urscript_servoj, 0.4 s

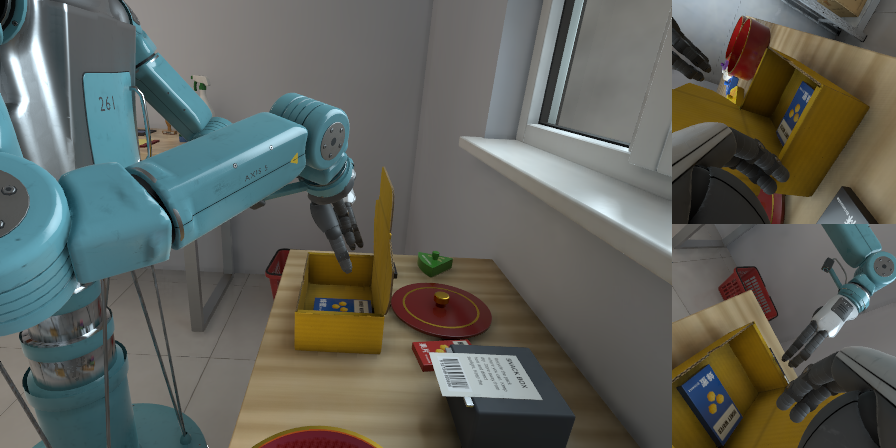R joints 39 46 -39 111 67 -63 -47, 484 -174 887, 34 -3 -94, 13 99 2, 66, tips 15 6 125, 21 87 125, 4 87 125. L joints 41 12 -26 75 58 -74 -87, 554 84 804, 37 -8 -93, 16 99 -2, 76, tips 15 -1 124, 21 -92 125, 4 -92 125. Torso joints 301. Base. Camera 377 -707 1134, 16 92 -35, 99 -15 4
servoj([0.6796, 0.8022, -0.6724, 1.9460, 1.1772, -1.1000, -0.8220]) # right
rq_move(80) # right
set_thumb([0.015, 0.006, 0.125]) # right
set_index([0.021, 0.087, 0.125]) # right
set_middle([0.004, 0.087, 0.125]) # right
servoj([0.7083, 0.2101, -0.4578, 1.3032, 1.0116, -1.2854, -1.5186]) # left
rq_move(54) # left
set_thumb([0.015, -0.001, 0.124]) # left
set_index([0.021, -0.092, 0.125]) # left
set_middle([0.004, -0.092, 0.125]) # left
set_torso([0.301])
set_base([0.000, 0.000, 0.0000])

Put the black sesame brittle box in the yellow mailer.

servoj([0.7487, 0.9450, -0.5528, 1.8398, 1.4562, -1.1702, -1.0618]) # right
rq_move(79) # right
set_thumb([0.015, 0.006, 0.124]) # right
set_index([0.021, 0.088, 0.125]) # right
set_middle([0.004, 0.088, 0.125]) # right
servoj([0.7092, 0.2099, -0.4584, 1.3022, 1.0107, -1.2858, -1.5180]) # left
set_index([0.021, -0.093, 0.125]) # left
